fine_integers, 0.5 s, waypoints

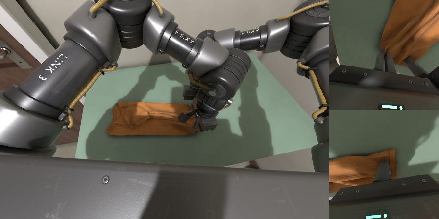R 434 -117 17, -31 -1 -95, 5 -100 0, 0. L 332 -118 58, 0 0 -100, 97 25 0, 6. Base. Camera 117 4 529, 51 3 -86, 5 -100 0
43367,-11728,1653,30963,771,-4907,0,33176,-11795,5828,-19246,-24826,-62,579,0,0,0

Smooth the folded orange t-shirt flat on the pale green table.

43374,-11744,1462,30961,770,-4904,38,32374,-11838,5978,-19656,-24506,-73,729,1,0,-4
